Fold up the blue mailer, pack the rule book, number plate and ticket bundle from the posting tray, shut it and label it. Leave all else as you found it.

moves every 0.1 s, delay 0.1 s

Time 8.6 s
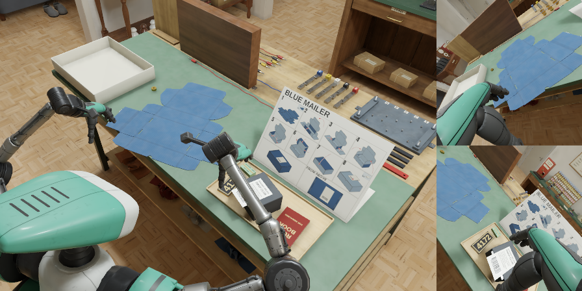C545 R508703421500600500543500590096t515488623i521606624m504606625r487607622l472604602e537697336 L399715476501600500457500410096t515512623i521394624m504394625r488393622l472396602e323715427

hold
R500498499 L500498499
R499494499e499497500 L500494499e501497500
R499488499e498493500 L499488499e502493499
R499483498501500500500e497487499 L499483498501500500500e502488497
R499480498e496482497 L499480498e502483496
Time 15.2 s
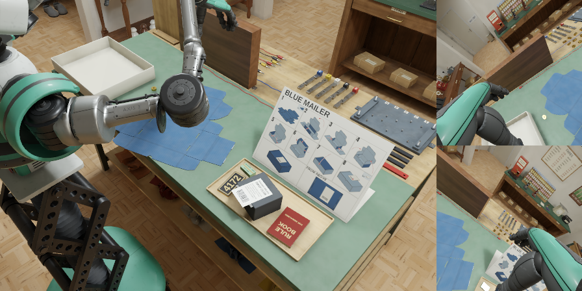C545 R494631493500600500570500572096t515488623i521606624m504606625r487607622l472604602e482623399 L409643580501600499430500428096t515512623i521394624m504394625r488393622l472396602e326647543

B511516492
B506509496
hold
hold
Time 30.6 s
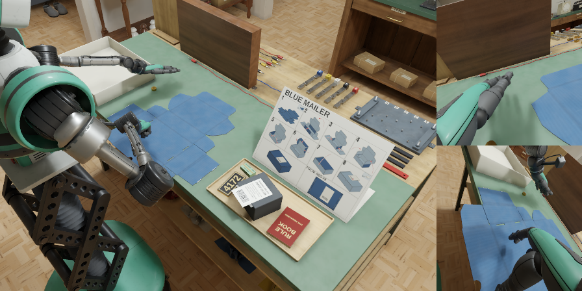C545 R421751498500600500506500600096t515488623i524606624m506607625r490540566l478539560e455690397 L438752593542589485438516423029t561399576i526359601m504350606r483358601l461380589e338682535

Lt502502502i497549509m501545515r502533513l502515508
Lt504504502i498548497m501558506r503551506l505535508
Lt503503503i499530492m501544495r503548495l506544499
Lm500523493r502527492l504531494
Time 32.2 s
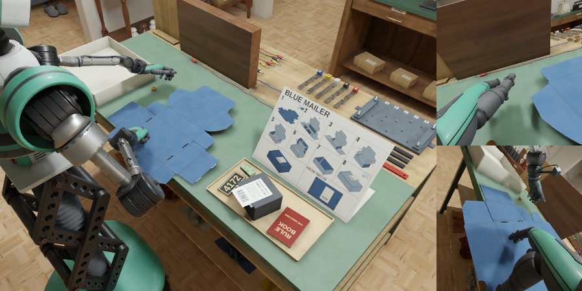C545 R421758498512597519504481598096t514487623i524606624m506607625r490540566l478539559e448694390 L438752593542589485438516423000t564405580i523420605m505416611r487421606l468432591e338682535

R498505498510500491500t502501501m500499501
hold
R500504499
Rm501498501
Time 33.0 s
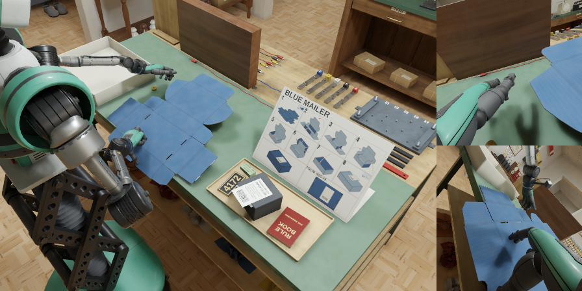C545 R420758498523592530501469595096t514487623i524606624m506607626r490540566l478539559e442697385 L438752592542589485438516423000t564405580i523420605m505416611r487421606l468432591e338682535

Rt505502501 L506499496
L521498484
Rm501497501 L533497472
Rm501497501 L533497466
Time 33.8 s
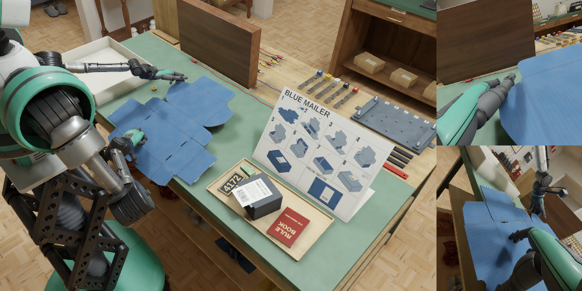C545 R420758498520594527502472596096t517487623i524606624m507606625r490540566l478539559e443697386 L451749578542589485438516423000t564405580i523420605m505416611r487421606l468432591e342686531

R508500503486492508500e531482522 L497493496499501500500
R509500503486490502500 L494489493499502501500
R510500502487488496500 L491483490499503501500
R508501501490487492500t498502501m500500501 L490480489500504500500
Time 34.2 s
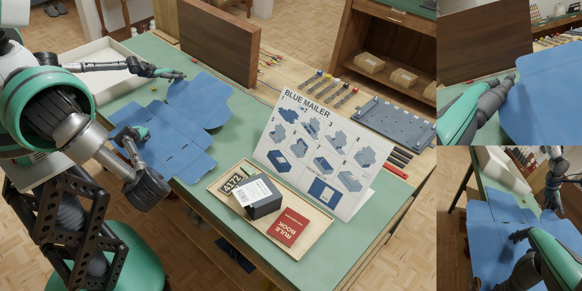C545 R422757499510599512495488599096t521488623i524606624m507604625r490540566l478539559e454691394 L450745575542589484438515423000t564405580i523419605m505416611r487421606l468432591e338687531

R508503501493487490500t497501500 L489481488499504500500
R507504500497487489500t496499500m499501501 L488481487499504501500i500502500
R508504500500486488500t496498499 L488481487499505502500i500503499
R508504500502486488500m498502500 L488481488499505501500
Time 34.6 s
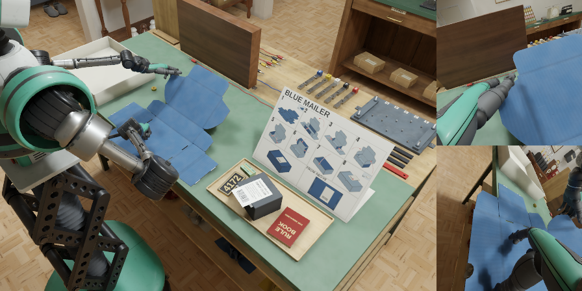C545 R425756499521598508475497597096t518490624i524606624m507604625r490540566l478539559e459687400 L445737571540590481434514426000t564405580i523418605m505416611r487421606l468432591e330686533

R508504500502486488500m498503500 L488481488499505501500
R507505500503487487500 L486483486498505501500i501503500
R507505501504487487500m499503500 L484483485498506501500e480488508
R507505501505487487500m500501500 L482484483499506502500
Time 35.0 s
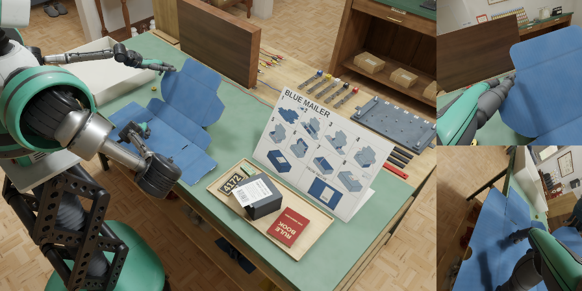C545 R427756500534592519456497590096t515488623i524608624m506606626r490540566l478539559e461685399 L440729565537590478429512431000t564405580i523419605m505416611r487421606l468432591e322683535

R507505501505488487500i501497501m501500500 L481484481499506502500i500503500
R507506501506488487500 L480485480498506502500
R506506501507490486500i501495502 L477486478498507501500
R504506500508495485500i502494502 L472488472498508502500
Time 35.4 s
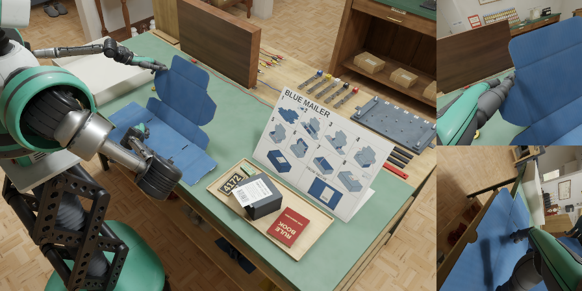C545 R429756501543583536440497580096t515488623i522609623m506607626r490540566l478539559e461684397 L432722558534590473424510436000t565405580i523420605m505416611r487421606l468432591e313678537

R502506499509499485500i503493503 L467493466498509503500i500503499
R501506498509501485500i503492503 L464497464498510503500t499499500i500503498
R501506499508501487500i503492503e484513492 L464501463498511503500
R502505499506501489500i503491503 L464506463498511503500i500503498
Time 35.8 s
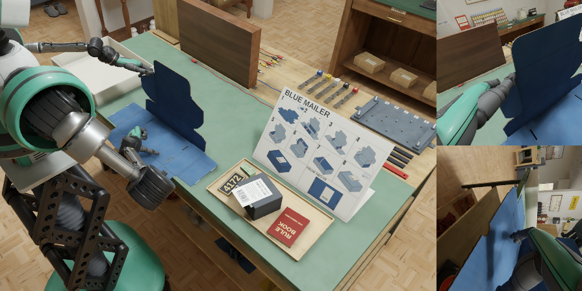C545 R430756501555568549435498576096t515488623i522609623m506607626r490540566l478539559e455689391 L418719545528591468416506445000t565405580i523419606m505416611r487421606l468432591e300670537

R503505500504501492500i504492503 L465514464498510503500
L467522466498508503500
Ri505493502 L469529468498506503500
L470533469499505503500t498499500i500502500
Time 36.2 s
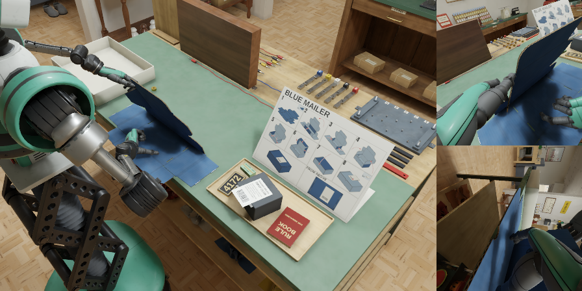C545 R430757501561558554435498576096t515488623i522605624m506607626r490540566l478539559e451692389 L403724530521591463410503457000t565404580i523420604m505416611r487421606l468432591e289660536

R503504499498501498500i506495501 L478525478499504503500
Ri506496501 L500501499i500501501
Ri506496501 L520480519500499501500t496498500
Ri507496501 L530472530501496500500t496498500i500499501
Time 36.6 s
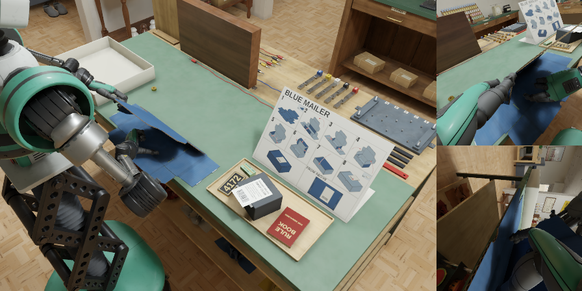C545 R430756501562557554435498576096t515488623i522604624m506607626r490540566l478539559e451692389 L395731522517591461408501462000t566405580i523422604m505416611r487421606l468432591e285657535

L532475532501493499500i501498501
L533480533501491498500t497499500i501498502
Ri507494502 L534484533501491497500t500501500i501498501e523520505
Ri506493502 L535489535502491497500t502501500
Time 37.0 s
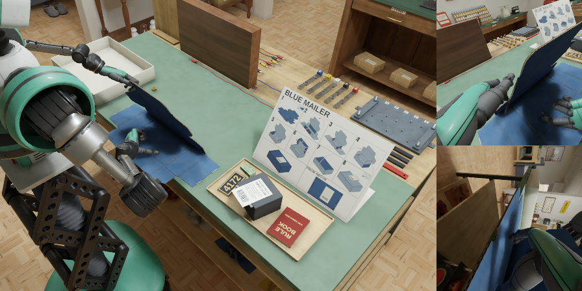C545 R430756501561558554435498576096t515488623i523605624m506607626r490540566l478539559e451692389 L408721534521591463411503454000t562403580i523421605m505416611r487421606l468432591e292663537

Ri506492502 L533495537502491498500i500499500
Ri506491502 L527501542502491498500
Ri506490502 L515504545502492498500
Ri506490503 L500505546502494498500
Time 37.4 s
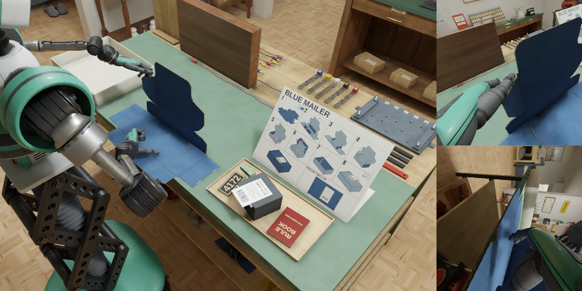C545 R430756501561557554435498576096t515488623i523604625m506607626r490540566l478539559e451692389 L421719549528590468417506444000t564404580i524419605m505416611r487421606l468432591e303671538

Ri506489503 L486504545502495498500
Ri506488503 L476503544
L476503536
Ri506488502 L486502520500499500500
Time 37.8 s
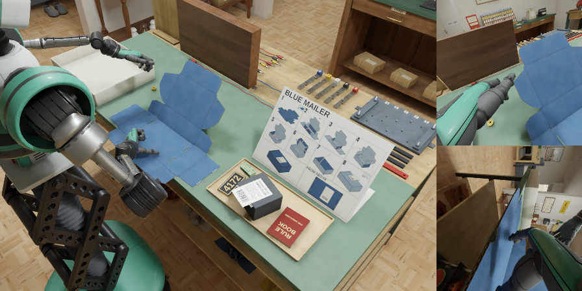C545 R430756502561557554435497576096t515488623i523603625m506607626r490540566l478539559e451692389 L417720567532590472421509439000t564404580i524419605m505416611r487421606l468432591e302669539

hold
Ri506489502 L501500500
hold
hold
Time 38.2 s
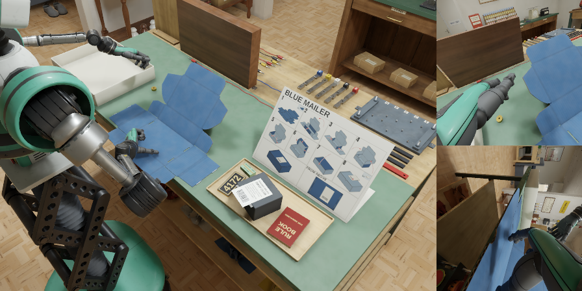C545 R429756502561557554435497576096t515488623i523602625m506607626r490540566l478539559e451692389 L413721573532590472422509438000t564404580i524419605m505416611r487421606l468432591e301668539

Lt507509506i499498506m500499502r500501500
Lt512537524i499490515m500494506r500511497l501504499
Lt495568540i500477517m501487511r501527484l503515493
Lt457588538i501479511m501482511r503534473l508525482
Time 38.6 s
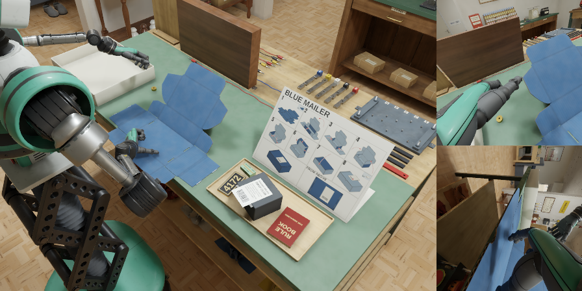C545 R429756502561557554435497576096t515488623i523602625m506607626r490540566l478539559e451692389 L413721573532590472422509438000t575425594i523411617m505412616r487428604l469434591e301668539

Lt446573521i501491504m501488507r503525468l509524476
Lt455544504m501493503r502512479l509514479
Lt480520497i500499500m500497501l505504488
Lt492508498r500501494l502501494
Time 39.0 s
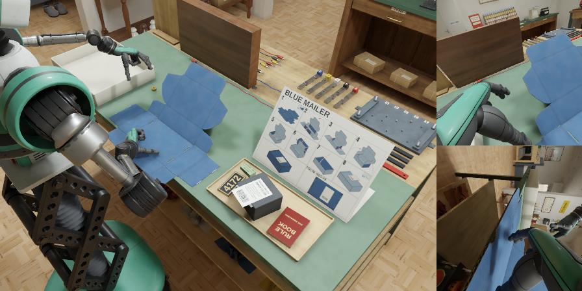C545 R429756502561557554435497576096t515488623i523602625m506607626r490540566l478539559e451692389 L413721573532590472422509438096t521508625i524397625m506396625r490459571l478461565e301668539

Lt496503499l501500496
Lm500499500r500500498l500500498
Rt500506502i504489503m500498500 L500500499t498498501i500502501m500502500r500500499l500500498
R502500496496507501500t500512502i501489502m500492500 L496502483502508501500t499492501i500507501m500508500l500500499
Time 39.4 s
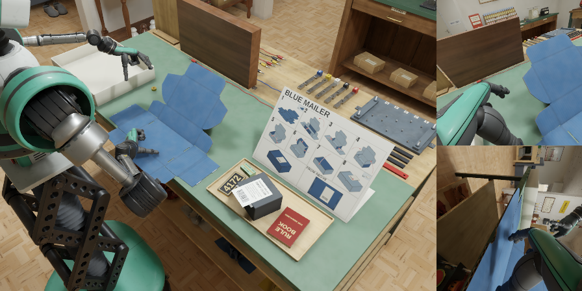C545 R429756502561557554435497576096t515488623i523602625m506607626r490540566l478539559e451692389 L413721573532590472422509438096t516512623i524394624m506394625r490460567l479461560e301668539

R499492495493514505500t500516501i501487500m500488499 L490504463504519502500t500489501i500512501m500512500
R497487493493517508500m500489500 L487505452505525503500t500493500i500508500m500511500
R495484492495517510500t500509499i500494499m500488500 L489506452505527503500t500494500i500505500m500505500
R495487486500514515500t500510500i499492500m500488501 L500508459507527503500t500495500m500502500
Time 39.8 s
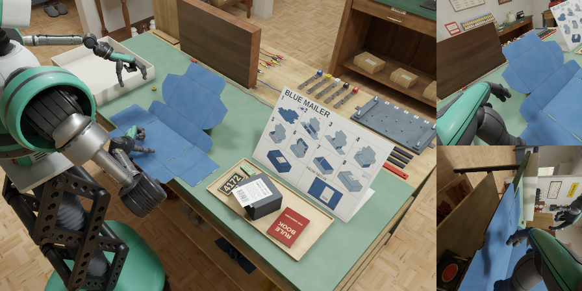C545 R429753499564566539450497586072t515504624i524589626m506594625r490540566l478539559e450693390 L409722558522593470409509461081t515502624i524405625m506406625r490460566l478461559e297665539

R496492480506511519500t500514500i499488500m500488500 L511510467508527502500t500487501i500507501m500505500r500500498l501500498
R499496475511509522500t500506500i500489500m500488500 L521511473509527501500t500499500i500502500m500501500r501500500l501500500
R499497473514508523500t500503500i500496500m500493500 L524511476509526500500
R499498472515508523500t500502500i500497500m500495500e493486460 L525511477510526500500r500500501l500500501
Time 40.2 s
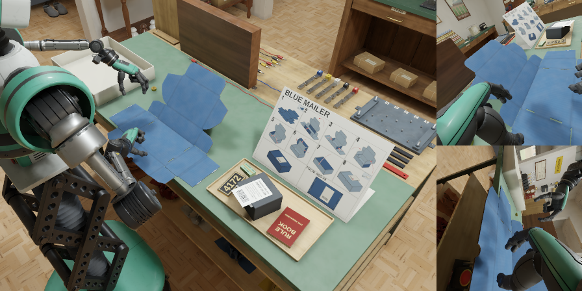C545 R427750490549579537467477592047t515516624i524577626m506579626r490540566l478539559e449692380 L413727545510597476400510499071t515495625i524409626m506409625r490460565l479461559e302670539

R498498472515508523500i500498500m500496500 L524512477510526500500
R498499473515507523500t500503500 L523512477510526500500
R498499472514507523500t500506499i500495499m500496499 L523512478510526500500e536508501
R498502473513507522500t500502500i500499500m500499500 L523513478509524500500
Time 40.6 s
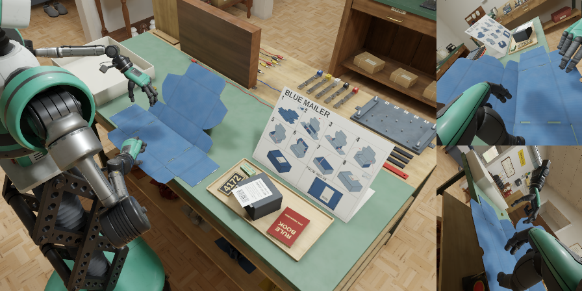C545 R425750480527582550488451586041t515518624i524575626m506574626r490540566l478539559e445686365 L423732536503599488407507536076t515499624i524408625m506408625r490460566l479461559e316677539

R498504475513508521500m500501500 L523516478508522500500
R499511482510509516500i500502500 L522526479506517500500
R500516490507510509500t500499500m500501500 L521534480504511500500
R503519499503511504500 L518540483502505500500
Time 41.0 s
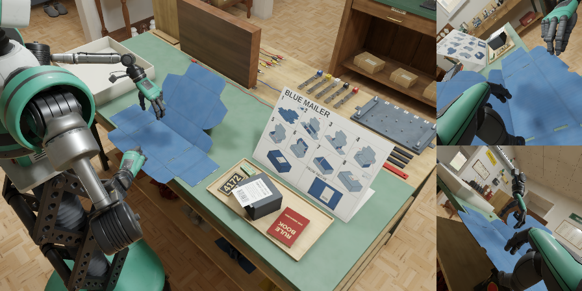C545 R424752471513579561513438578039t515520624i524574625m506575625r490540566l478539559e442682358 L432741527500600498421502562076t515499624i524408625m506408625r490460566l479461559e331681538

R506518505501511501500 L514540486501501499500
R511512511500509500500 L508536492
R515504516500508500500 L503530496
R513499513 L501518500
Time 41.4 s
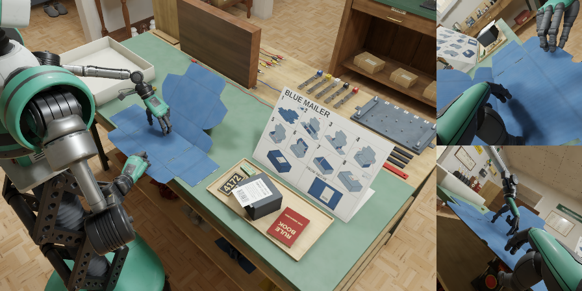C545 R428758474520577560525437573040t515519624i524574625m506575625r490540566l478539559e437688361 L437756522501600499423501564076t515499624i524408625m506408625r490460566l479461559e340686531

R506499506499502500500
L497509501m500498501
Lt499498501
hold
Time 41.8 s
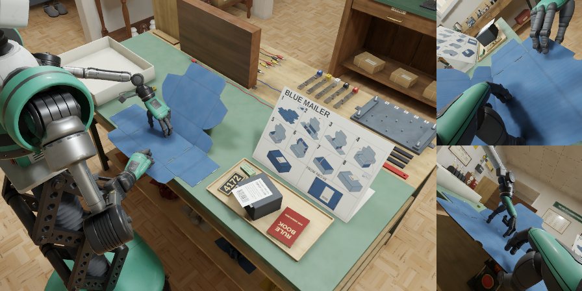C545 R430758476522578559527437573040t515519624i524574625m506575625r490540566l478539559e435690362 L438757522502600499423502563077t516500624i524408625m506409624r490460566l479461559e341687530

Lt499497501m500497501
hold
R501501502
Lt498496500
Lm500496502
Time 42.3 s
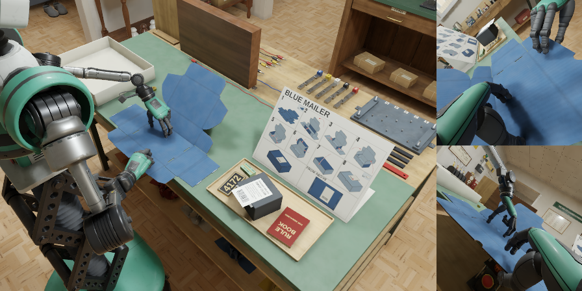C545 R430758476522578559527437573040t515519624i524574625m506575625r490540566l478539559e435690362 L438757522501600500423501563077t516500625i524408625m506409625r490460566l479461559e341687530

R501500501
hold
R503494502498503501500
R506481506493508503500 Lt498496500m500496501
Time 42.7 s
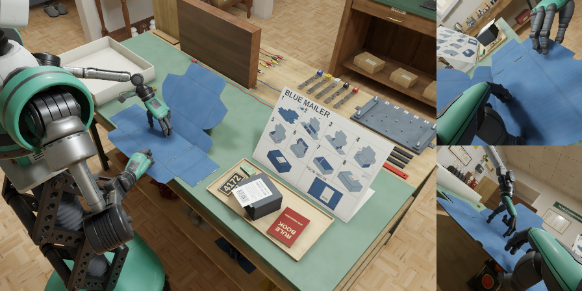C545 R430758476522578559527437573040t515519624i524574625m506575625r490540566l478539559e435690363 L438757522502600499423502563077t516499624i524408625m506408625r490460566l479461559e340687530

R510470510488512505500e496499496
R515468516484512507500e504502505
R520473521482509509500t500506500e514505518 Lm500496501
R523480526481504510500t500508500e524506529 Lt497496501
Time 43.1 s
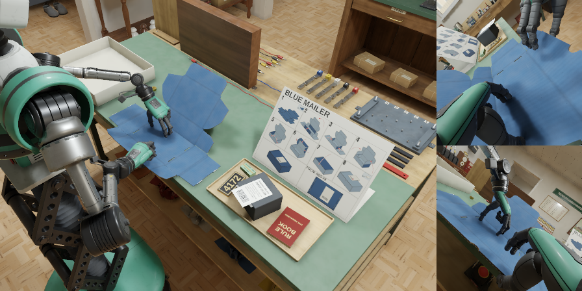C545 R434749478524587544541450576046t515513625i524574625m506575625r490540566l478539559e434690362 L438757522502600500422502563076t516499624i524408625m506408625r490460566l479461559e340687530

R525487529481501511500t500510499
R527494531483500509500t501511499
R528500531486499507500t501512499 Lm502497501
R527508530490499505500t501513499
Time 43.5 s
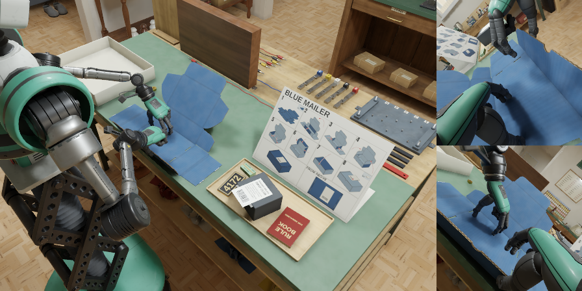C545 R443744488512597520550477584046t514514625i524574625m506575625r490540566l478539559e444692375 L438757522502600500422502563076t515498625i524408625m505407625r490460566l479461559e340687530

R518509519t501512499
R497498495503501499500t502511499 Lt497497500
R479486476509500495500t502510499 L497509499500502501500m502497501
R472479469512498494500e491488458 L495506497500503501500t496497500m502497501
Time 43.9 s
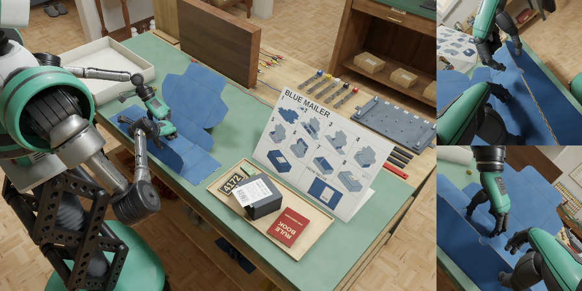C545 R448745493508599513550485586039t514521624i524574625m506575625r490540566l478539559e447693382 L438757522502600499422502563076t516498625i524408625m506407625r490460566l479461559e340687530

R478475474511496495500t501504499e498483464 L494503493499505501500
R492472482507494498500t500501499e509478474 L493498490499507501500t497498500
R510475490503496502500t500497500e518475484 L494495488500506501500m502500501
R531486496500500506500t499493501e524474493 L495495489t502501500m501501500
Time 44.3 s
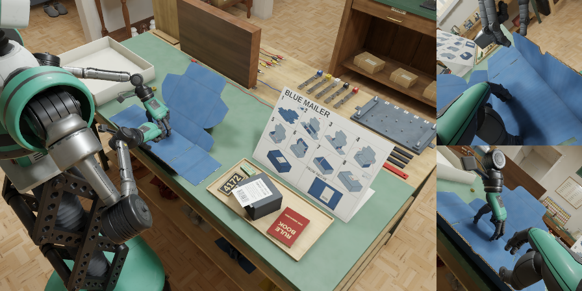C545 R439735483513595527543470585032t516527623i524574625m506575625r490540566l478539559e446687368 L436757520502600499426502567075t512496625i524408625m507405626r490460566l479461559e339687531

R546498498497503509500t499493501 L495497489500500501500t503502500m499503499
R553504499496505511500 L495499490499498500500
R555504499496506512500 L496500490499497500500t501502500
R555504499496506512500 L496500490
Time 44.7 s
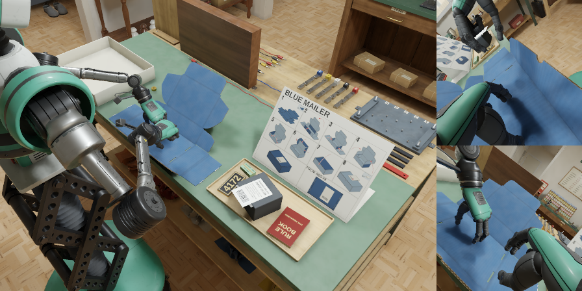C545 R454732482503597524548477585039t515520624i524574625m506575625r490540566l478539559e455677366 L434755516501600499427501568075t515497625i524408625m507407626r490460566l479461559e337687531

R555505499496506512500 L495500489500498500500
R555505499496506512500 L495500489500498500500
R554505499496506512500 L495500489500498500500
R554505499496506511500 L496500490500498500500
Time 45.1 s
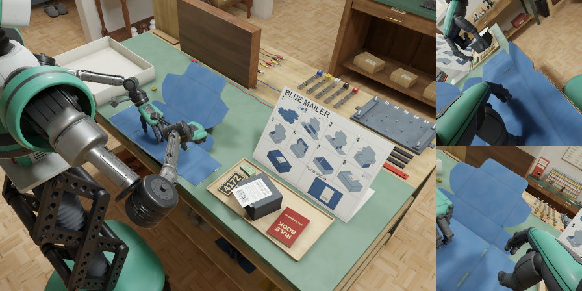C545 R477734482488597520558491581040t515520624i524574625m506575625r490540566l478539559e462671370 L433755511501600499425502566076t515499625i524408625m507407625r490460566l479461559e334688530

R546504499497505510500 L496500491500498500500
R525502499
hold
R499499500
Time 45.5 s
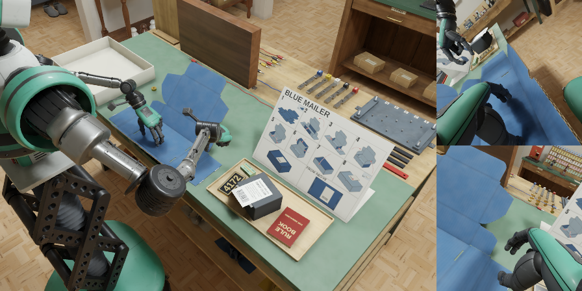C545 R494736481476596517564502577040t515520624i524574625m506575625r490540566l478539559e466669375 L431755508501600499423502564076t515499625i524408625m507407625r490460566l479461559e332689530

hold
hold
hold
R499500499
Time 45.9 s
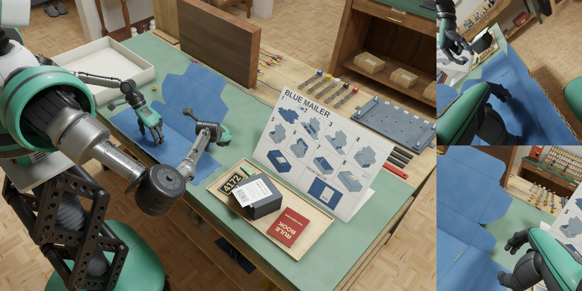C545 R494735481476596517564502577040t515520624i524574625m506575625r490540566l478539559e466669375 L431755508501600499423502564076t515499625i524408625m507407625r490460566l479461559e332689530

hold
hold
R499500500
hold
hold
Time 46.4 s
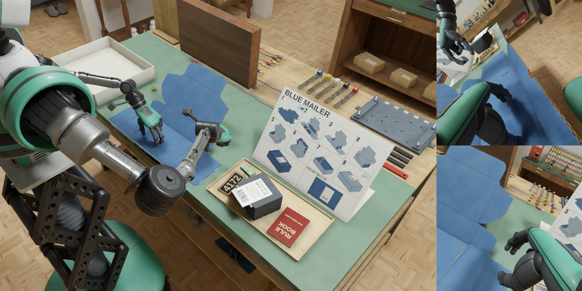C545 R494735481476596517564502577040t515520624i524574625m506575625r490540566l478539559e466669375 L431755508501600499423502564076t515499625i524408625m507407625r490460566l479461559e332689530

Rt500496501i500506500m500502500
Rt500479501i500524498m500515500r499501510l501499503
Rt500461494i499537493m499531496r498516536l500504524
Rt499456487i497542486m498546487r495557547l495533544
Rt500465482i498533484m498540484r497583529l490573530
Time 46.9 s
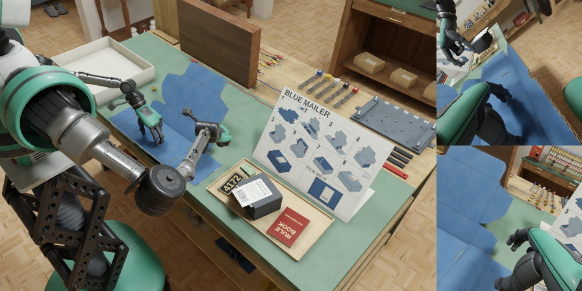C545 R494735481476596517564502577078t515500625i524597624m506590625r489541580l479537566e466669375 L431755508501600499423502564076t515499625i524408625m507407625r490460566l479461559e332689530

Rt500480486r500567505l489577504
Rt501492493i500508494m499510493l496554480
Rt500497497r501516492l501518487
Rl501507492
